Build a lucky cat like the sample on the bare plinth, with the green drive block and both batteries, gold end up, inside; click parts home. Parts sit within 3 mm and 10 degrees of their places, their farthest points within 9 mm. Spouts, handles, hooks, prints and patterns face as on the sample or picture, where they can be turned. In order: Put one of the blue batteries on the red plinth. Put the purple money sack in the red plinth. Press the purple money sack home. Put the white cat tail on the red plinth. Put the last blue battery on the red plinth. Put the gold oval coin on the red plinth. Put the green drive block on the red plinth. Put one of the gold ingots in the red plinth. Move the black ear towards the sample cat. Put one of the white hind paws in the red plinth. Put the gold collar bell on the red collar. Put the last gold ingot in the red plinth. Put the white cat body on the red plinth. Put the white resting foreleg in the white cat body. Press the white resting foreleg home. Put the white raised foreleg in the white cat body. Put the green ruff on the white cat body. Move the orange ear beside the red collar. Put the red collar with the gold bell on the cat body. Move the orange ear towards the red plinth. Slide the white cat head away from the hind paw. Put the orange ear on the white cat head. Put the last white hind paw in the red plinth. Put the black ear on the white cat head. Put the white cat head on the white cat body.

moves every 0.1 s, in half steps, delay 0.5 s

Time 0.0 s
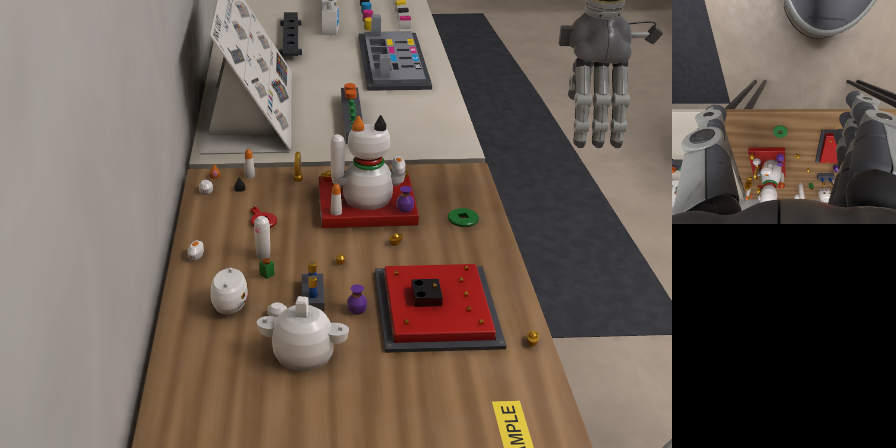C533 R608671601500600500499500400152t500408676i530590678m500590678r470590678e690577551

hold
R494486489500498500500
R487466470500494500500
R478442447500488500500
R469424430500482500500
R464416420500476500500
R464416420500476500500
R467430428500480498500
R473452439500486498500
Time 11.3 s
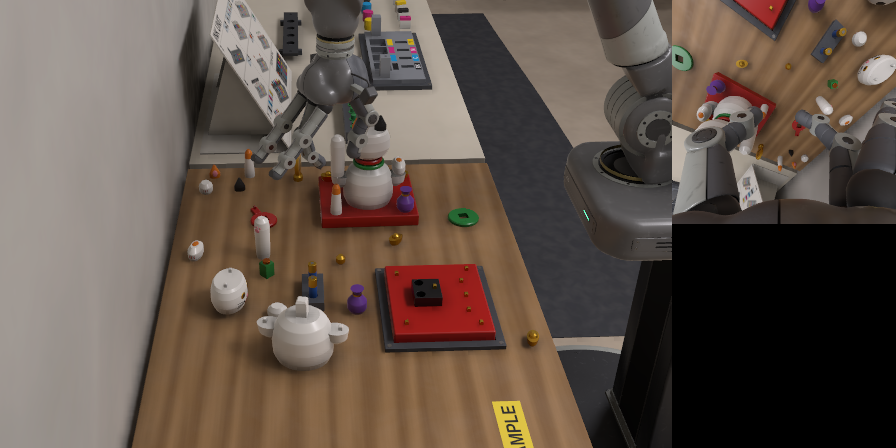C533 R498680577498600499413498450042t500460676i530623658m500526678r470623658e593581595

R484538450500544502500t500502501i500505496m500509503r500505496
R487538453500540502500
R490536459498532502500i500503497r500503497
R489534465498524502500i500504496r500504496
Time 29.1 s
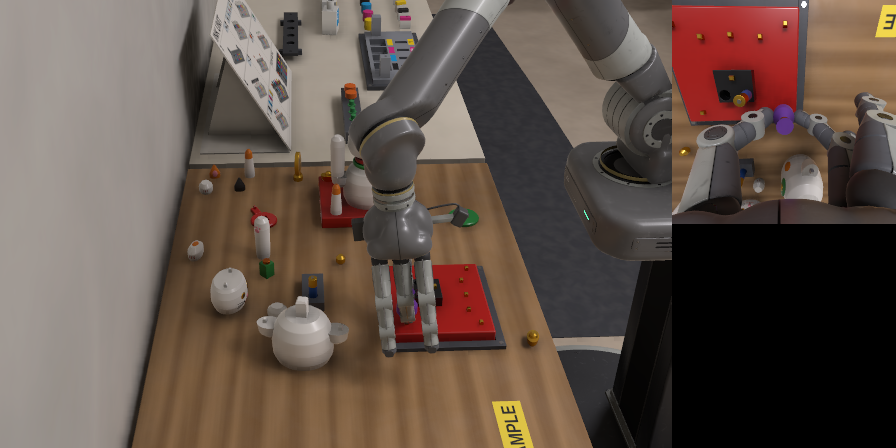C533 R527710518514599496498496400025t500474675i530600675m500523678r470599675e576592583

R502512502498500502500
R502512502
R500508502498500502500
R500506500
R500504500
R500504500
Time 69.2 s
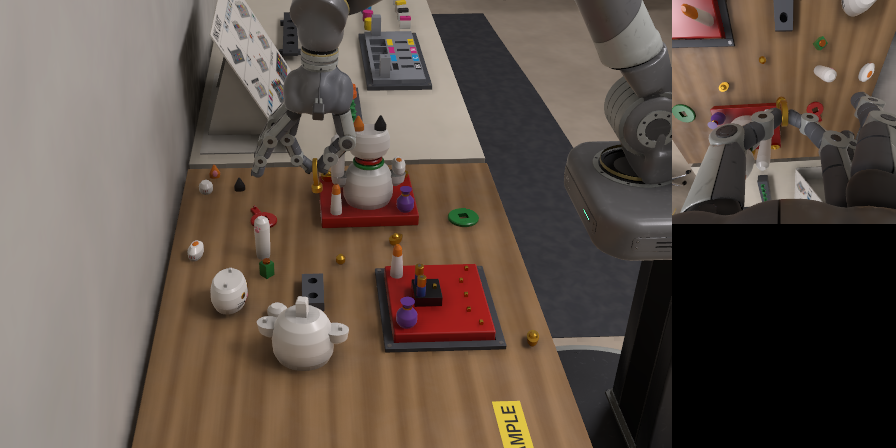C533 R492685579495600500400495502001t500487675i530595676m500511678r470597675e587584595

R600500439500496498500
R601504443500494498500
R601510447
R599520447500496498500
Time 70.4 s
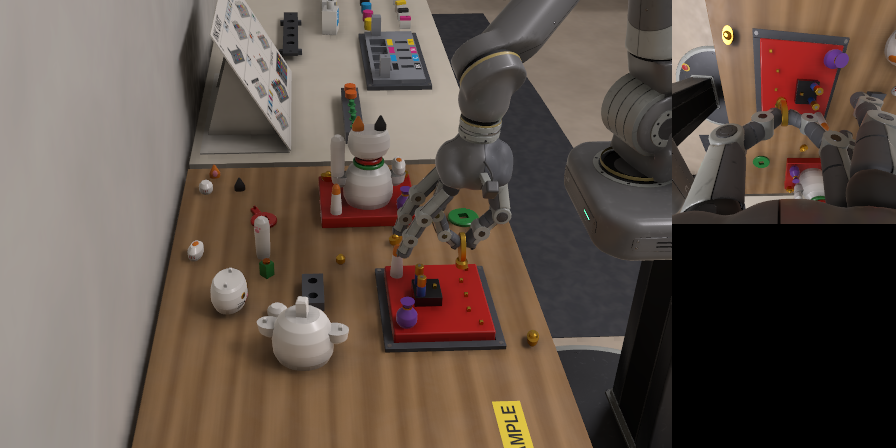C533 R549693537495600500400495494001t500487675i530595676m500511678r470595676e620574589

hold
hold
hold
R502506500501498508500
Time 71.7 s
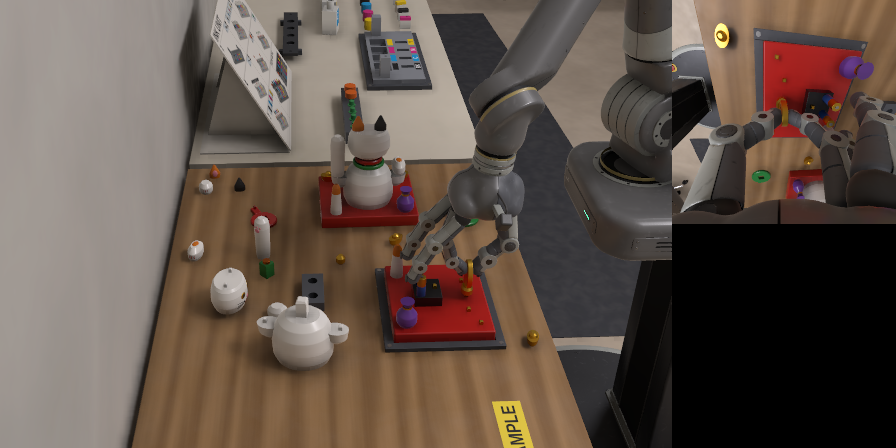C533 R552705536489599501401490492001t500487675i530595677m500511678r470595676e617574587

hold
hold
R500506500
R500514500
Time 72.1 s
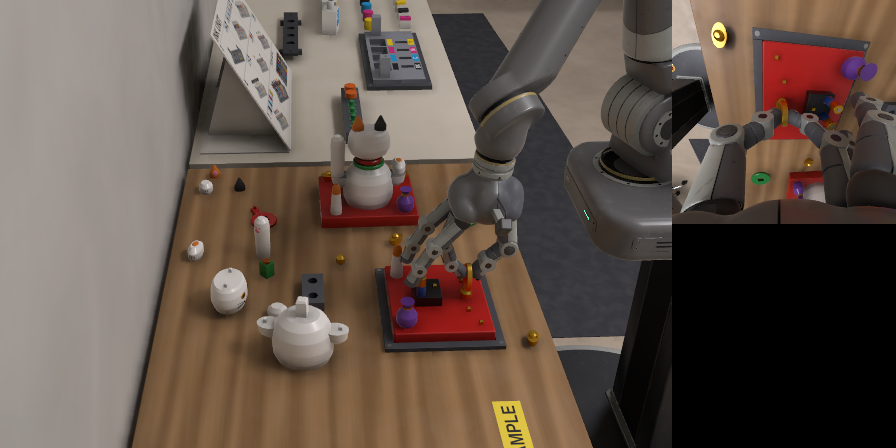C533 R552707535489599501401489492001t500487675i530595677m500511678r470595676e615575587

R500518500
R500522500
R500522502
R500522500
hold
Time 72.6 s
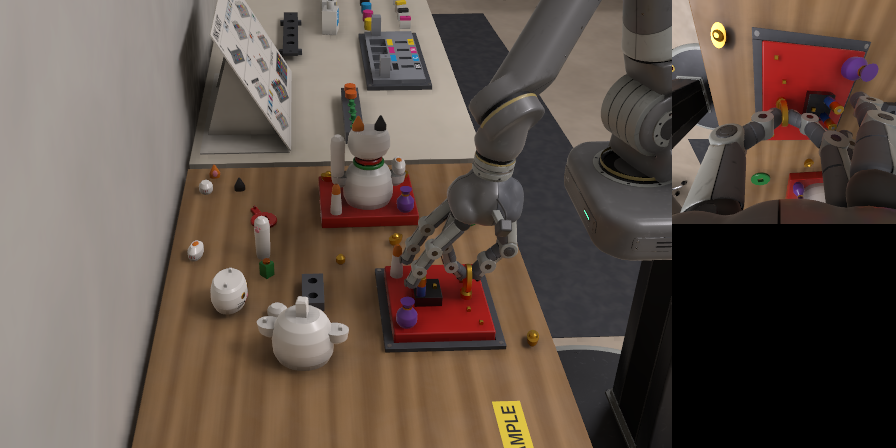C533 R552707535489599501401489492001t500487675i530595677m500511678r470595676e615575586

hold
R500508500t500515493m500475488
R500498500t500499500m500499500
R500496500t500499500m500501500
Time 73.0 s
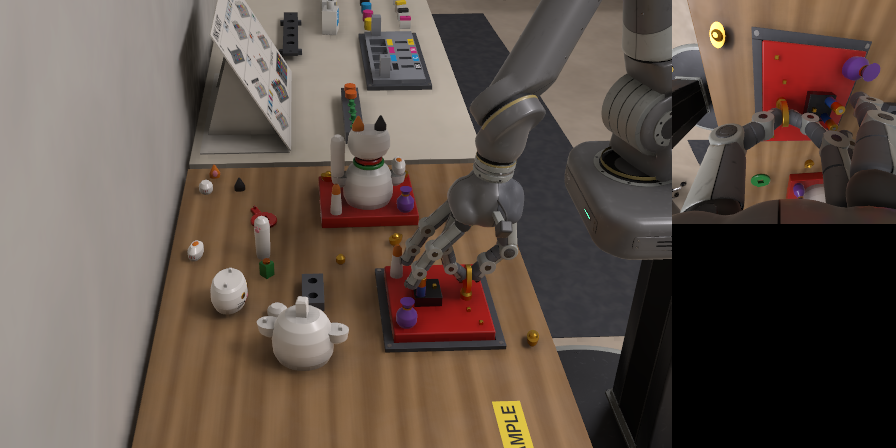C533 R552708536489599501401489492000t500488674i530595677m500511677r470595676e614575586

Rt500498500m500502500
Rt500497499m500503499
R500496500t500492500i500509496m500508500r500509496
R500482500t500485500i500517491m500513500r500517491
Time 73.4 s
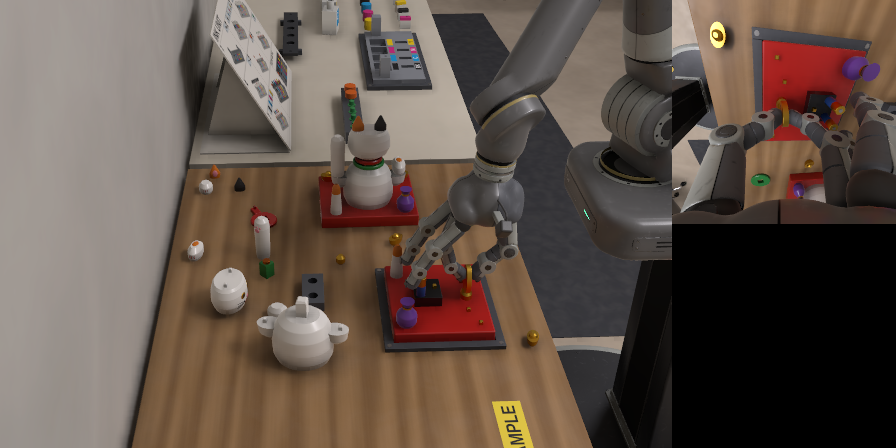C533 R552708536489599501401489492001t500487674i530595677m500512677r470595676e615575586

R500466500t500488501i500518489m500510500r500517491
R496452501i500514491m500506500r500516489
R484448504500504500500t500497501i500512491r500514489
R459464512500520498500i500511491r500512491
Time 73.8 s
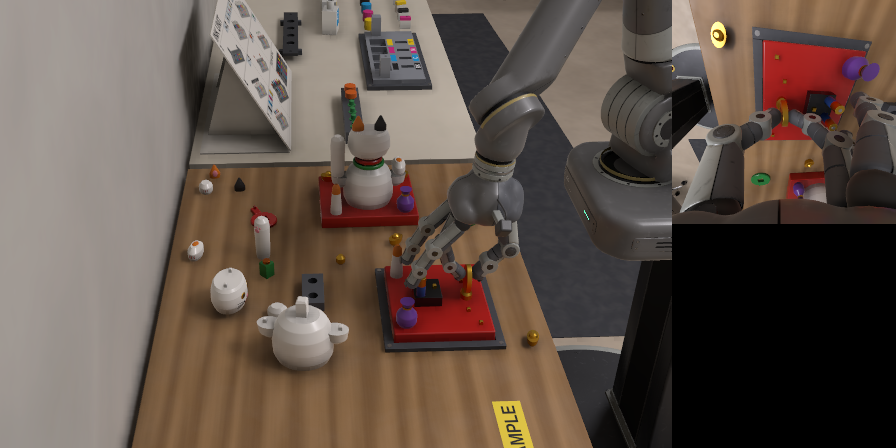C533 R552707536489599501401489492008t500484674i530595676m500515677r470595676e615575587

R434482518500538498500
R416498521500558498500r500504497
R412508521500574498500
R412512523500582498500
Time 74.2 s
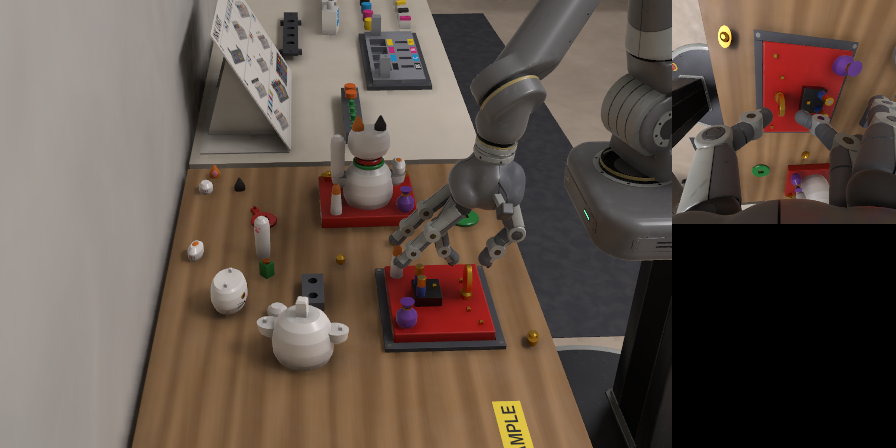C533 R552699536489599501401489492031t500472675i530615665m500526678r470614665e620574588

R412512523498582500500
R412512523498582502500e431528488
R412512523498582500500
R412514523498580500500
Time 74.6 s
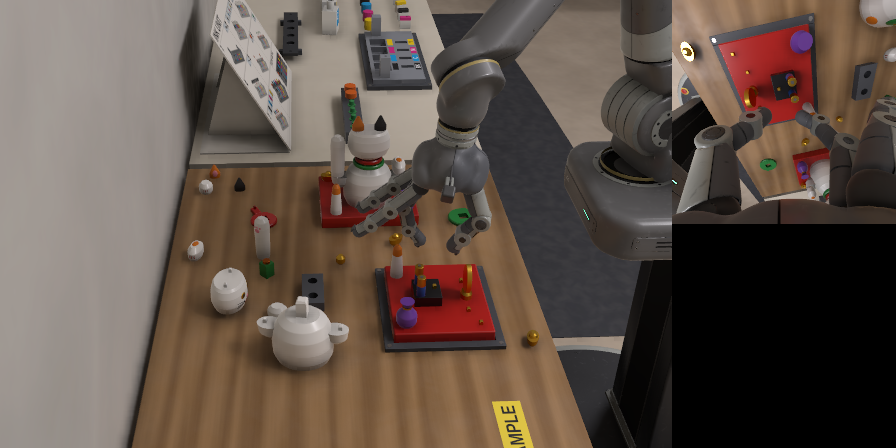C533 R537695540491600504404491527032t500471676i530619662m500526678r470624657e613575587

R412514523498580502500
R412512523498582502500
R412512523498582502500
R412512523498582502500
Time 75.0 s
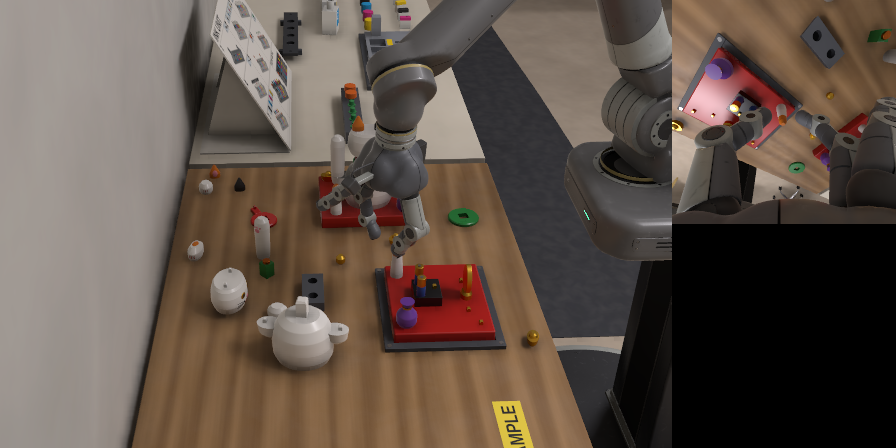C533 R520698544496600507434492574032t500471676i530619662m500526678r470625657e597581583

R414514523498580502500
R415518525498576502500
R419522524499568504500
R434530518499546504500
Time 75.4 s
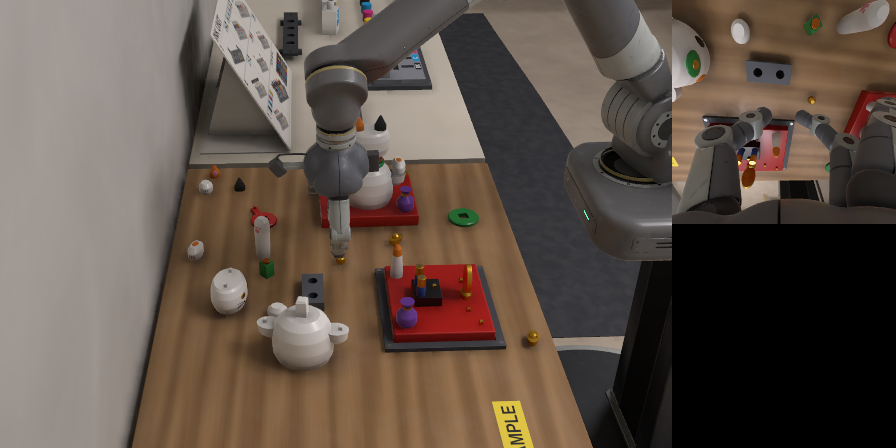C533 R498701550501600507499493600032t500471676i530619662m500526678r470625657e582589579

R455534513500522502500
R477528506500508502500
R492518501
hold
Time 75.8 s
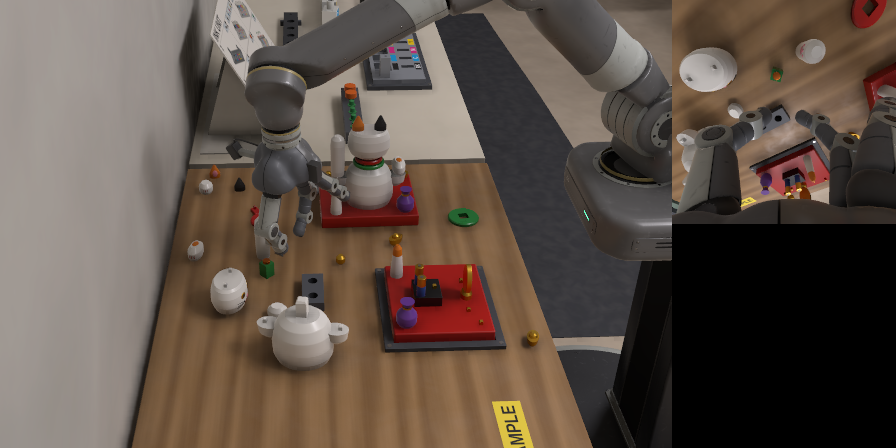C533 R479704556504600504556494582032t500471676i530619662m500526678r470625657e568601575

hold
hold
hold
hold
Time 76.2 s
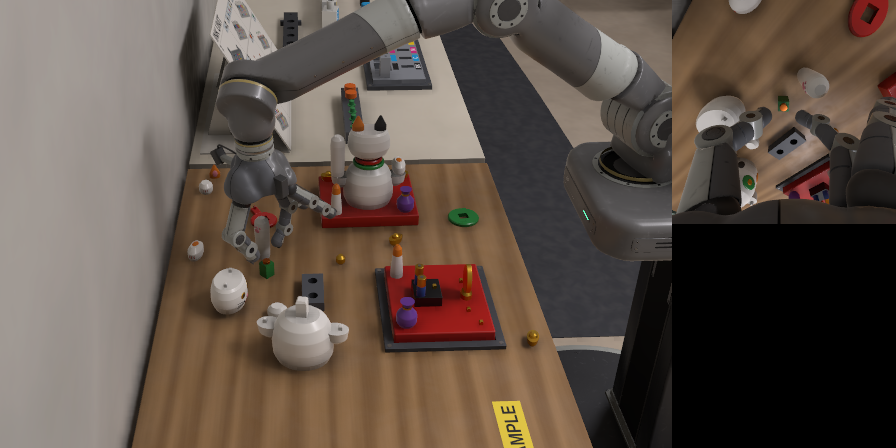C533 R470711558504600504570495572032t500471676i530619662m500526678r470625657e559610574

R500524502
R500544502
R500544500
R500528500
R502514500
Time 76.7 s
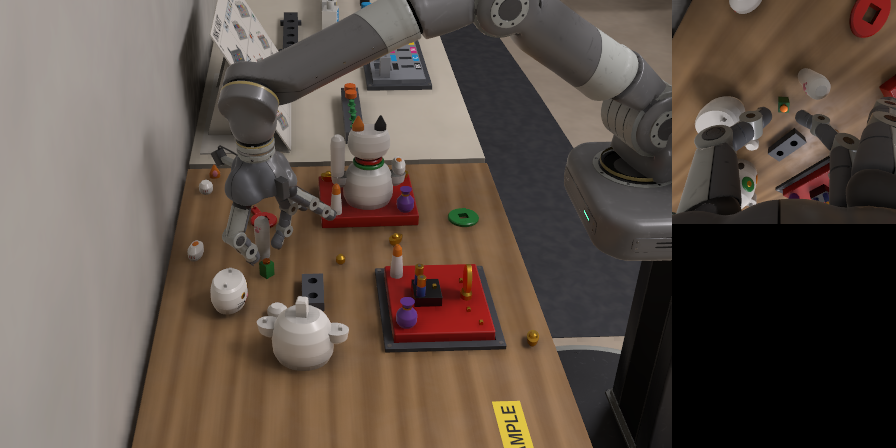C533 R470711558503600504569495572032t500471676i530619662m500526678r470625657e560610574

R500504500
R500500500
hold
Rt500504500i500506495m500497500
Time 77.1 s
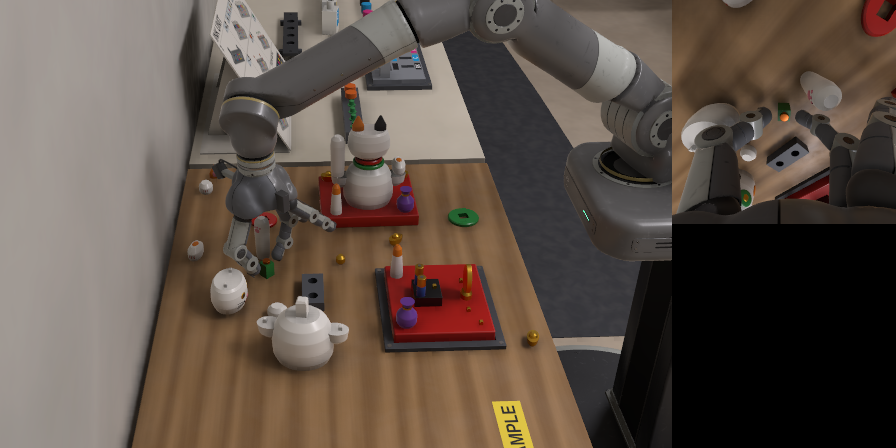C533 R470718558503600504569495572032t500471676i530619662m500526678r470625657e558613574

Rt500505500m500496500
Rt500505500
Rt500505500m500496500
Rt500505500m500496500
Rt500505500
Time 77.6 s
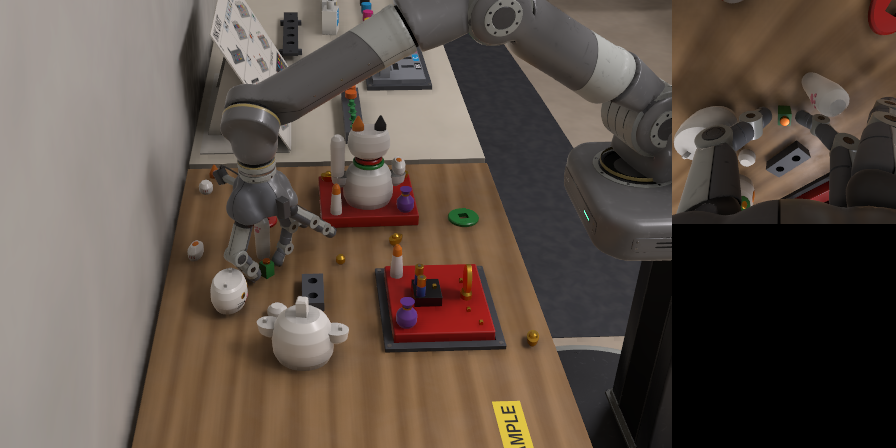C533 R470720558503600504569495572032t500471676i530619662m500526678r470625657e557613573

Rt500505500i500501499m500496500
Rt500505500m500496500
Rt500501500m500499500
Rt500509496i500499501m500486494r500498502
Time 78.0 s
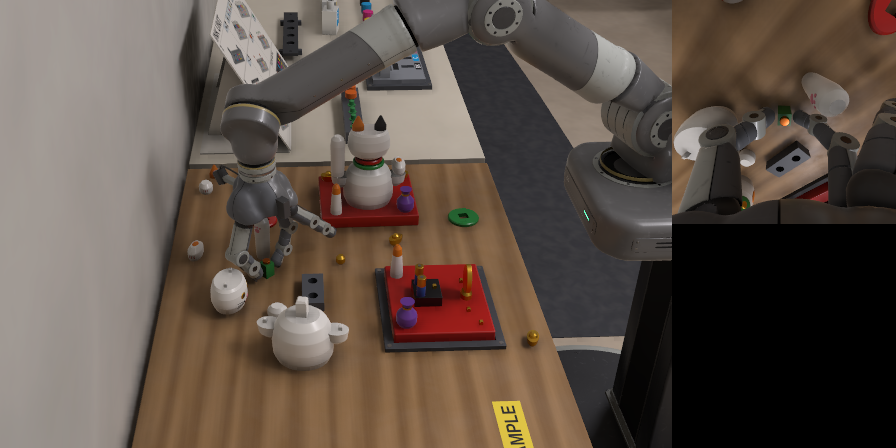C533 R470720558503600504569495572023t500476676i530624658m500522678r470625657e557613573

Rt500518491i500496503m500471486r500495505
Rt500525487i500492506m500463479r500492507
R500498500i500491507m500464480r500492507
R502484500i500492506m500463481r500492506
R506466499t500523489i500492505r500492506
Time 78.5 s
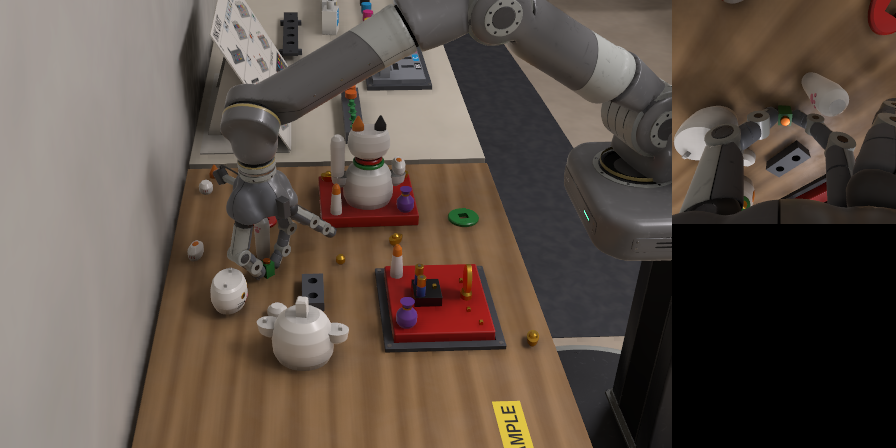C533 R470720558503600504569495572015t500481676i530623658m500519678r470625657e557613573

R529454492500494500500i500492505r500493505
R556454482500486500500i500492505m500463480r500493505e546444507
R581456472500476500500i500492505
R599462469500466498500i500492505r500498501
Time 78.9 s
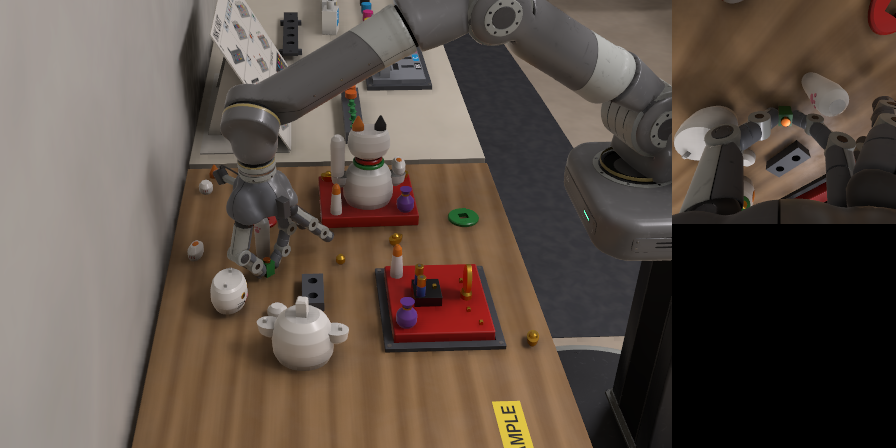C533 R470720558503600504569495572011t500483675i530615665m500517677r470617664e557613573

R608468466500462498500
R608470464500460500500
R608472464502460500500i500498501r500498501
R608472464502460498500r500496502
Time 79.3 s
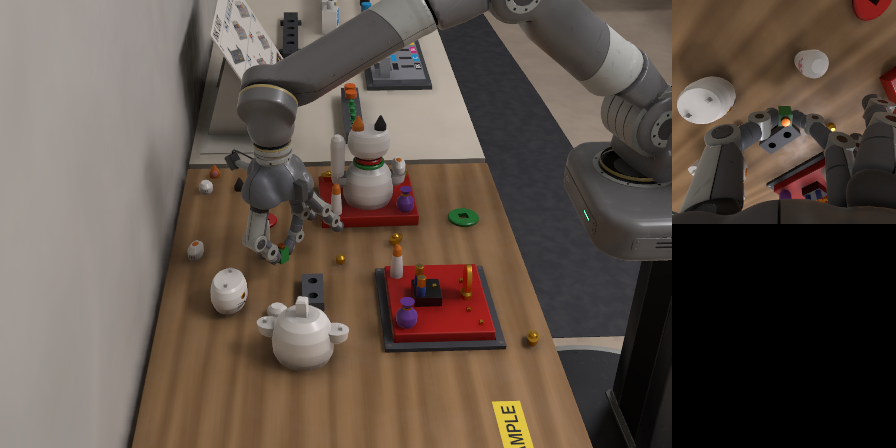C533 R479710555502600504564496577011t500483675i530606671m500517677r470608670e564605574

R608474464502460498500
R608476466500462498500i500499500r500496502
R604488466500464498500r500496502
R595504470502470498500
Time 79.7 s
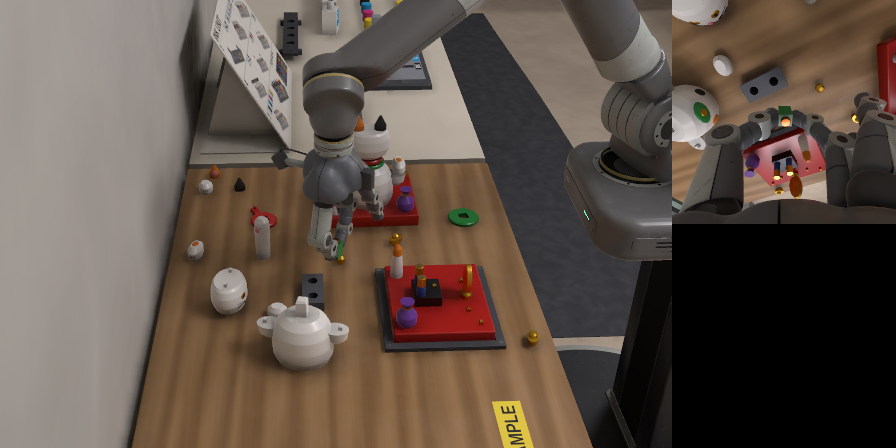C533 R499704548501600504542496591011t500483675i530599675m500517677r470607671e581590576

R567524476502480498500i500497501r500496502
R538536486500490498500
R516534496
R504520499r500498501
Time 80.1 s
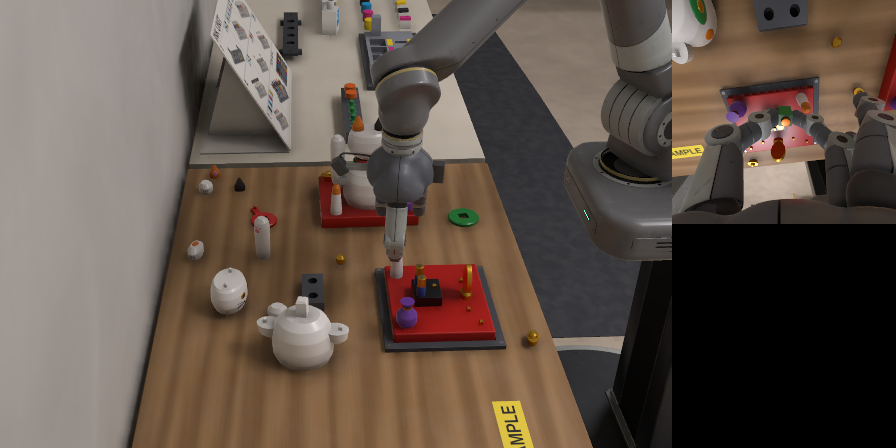C533 R523698540499600504513496599011t500483675i530598675m500517677r470603673e599580579

R500508500
hold
hold
hold
